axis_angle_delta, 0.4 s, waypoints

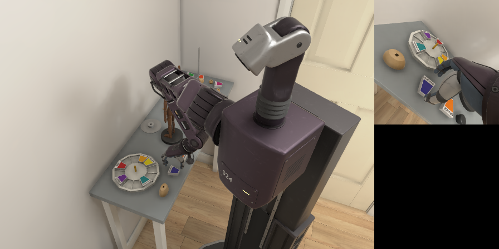R 23 -391 53, 0 0 -100, 54 -84 0, 54, tips 13 6 104, 20 73 105, 5 72 105, -8 34 55, -18 33 50. Base. Camera 493 254 1042, -46 -56 -69, -77 64 0

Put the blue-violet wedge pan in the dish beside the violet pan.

position: 0.0 0.0 -2.6; rotation: 0.27 -0.23 0.94 0.5; gripper: 5.2; thumb: 0.0 0.2 0.0; index: 0.0 -0.2 0.0; middle: 0.0 -0.2 0.0; ring: 0.0 0.0 0.0; little: 0.0 0.0 0.0
base: -0.1 0.0 0.0
